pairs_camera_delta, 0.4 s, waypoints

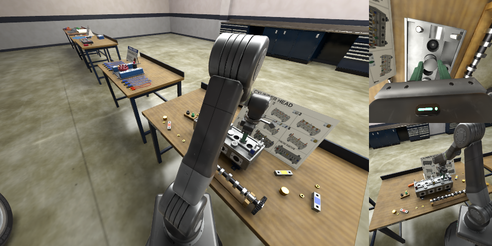R 334 80 734, 0 76 65, -59 53 -61, 37. Base. Camera 703, 0 -75 -66

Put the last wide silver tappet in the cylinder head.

position x=+0 y=+7 z=+6 rotation rx=+0.0 ry=+0.1 rz=-0.1 grip=-10 | base forward=+0 left=+0 turn_left=+0.0
